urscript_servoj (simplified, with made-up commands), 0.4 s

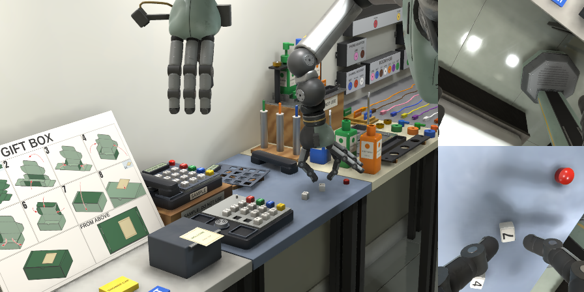R joints 79 70 -120 117 -61 -16 -48, 311 -367 45, -14 -1 -99, -99 -3 14, 23, tips 0 -21 145, 23 102 129, 0 19 146, -23 103 129. L joints -18 138 21 101 -74 43 -145, 480 411 471, 0 0 -100, 0 -100 0, 126, tips 0 76 145, 23 -74 147, 0 -74 147, -23 -74 147. Torso joints 820. Base. Camera 262 1490 743, 16 -94 -31, -99 -16 -3
right: servoj([1.3820, 1.2154, -2.0933, 2.0389, -1.0593, -0.2711, -0.8445])
right: rq_move(209)
right: set_thumb([0.000, -0.021, 0.145])
right: set_index([0.023, 0.102, 0.129])
right: set_middle([0.000, 0.019, 0.146])
right: set_ring([-0.023, 0.103, 0.129])
left: servoj([-0.3197, 2.4113, 0.3682, 1.7711, -1.2871, 0.7478, -2.5300])
left: rq_move(0)
left: set_thumb([0.000, 0.076, 0.145])
left: set_index([0.023, -0.074, 0.147])
left: set_middle([0.000, -0.074, 0.147])
left: set_ring([-0.023, -0.074, 0.147])
set_torso([0.820])
set_base([0.000, 0.000, 0.0000])

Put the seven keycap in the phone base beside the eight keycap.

right: servoj([1.3499, 1.1884, -2.0978, 2.0029, -1.0255, -0.2777, -0.8649])
right: rq_move(208)
right: set_middle([0.000, 0.020, 0.147])
right: set_ring([-0.023, 0.102, 0.130])
set_base([0.000, 0.000, 0.0003])
